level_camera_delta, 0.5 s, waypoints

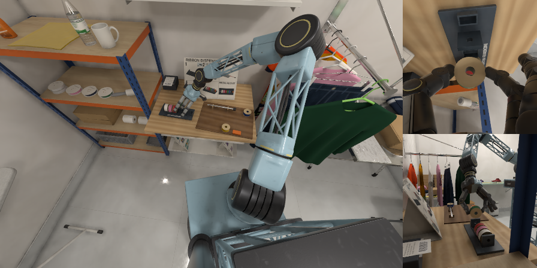R -121 731 736, -50 86 8, -31 -9 -95, 51, tips 0 -38 175, 30 94 176, 0 36 177, -30 95 176. Base. Camera 845, 0 84 54, 100 0 0

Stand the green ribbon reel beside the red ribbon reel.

R464511502522482519485t500520495i500500500m500471491r500500500 B500500500
